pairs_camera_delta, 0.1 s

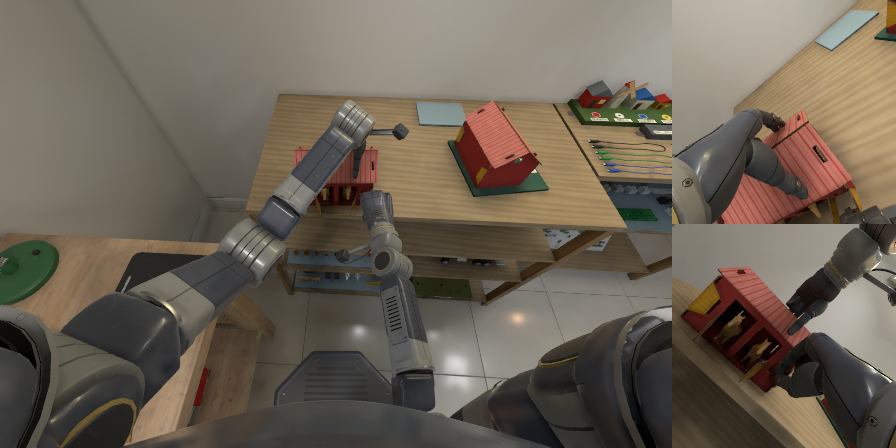R 86 -60 748, 2 -21 98, -19 -96 -20, 0, tips 15 42 124, 21 51 124, 5 35 72, -10 40 66, -21 39 60. L 53 -183 744, 1 50 87, -4 87 -50, 96, tips 16 10 124, 23 -102 125, 6 -101 125, -10 -41 62, -22 -39 57. Base. Head 0 58. Camera 1510, 0 -53 -85

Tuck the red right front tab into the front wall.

R: position x=+11 y=-2 z=+3 rotation rx=+0.2 ry=+0.0 rz=+2.3 thumb thumb_x=+2 thumb_y=+10 thumb_z=-5 index index_x=-1 index_y=-9 index_z=-5 middle middle_x=+0 middle_y=+0 middle_z=+0 ring ring_x=+0 ring_y=+0 ring_z=-1 little little_x=+0 little_y=+0 little_z=+0 | L: position x=-2 y=+9 z=+10 rotation rx=+0.0 ry=-0.4 rz=+0.3 grip=-14 thumb thumb_x=-1 thumb_y=-11 thumb_z=+3 index index_x=+0 index_y=+5 index_z=+1 middle middle_x=+0 middle_y=+5 middle_z=+1 ring ring_x=+0 ring_y=+0 ring_z=+0 little little_x=+0 little_y=+0 little_z=+0 | base forward=+0 left=+0 turn_left=+0.0 | head pan=+0.1 tilt=+0.0
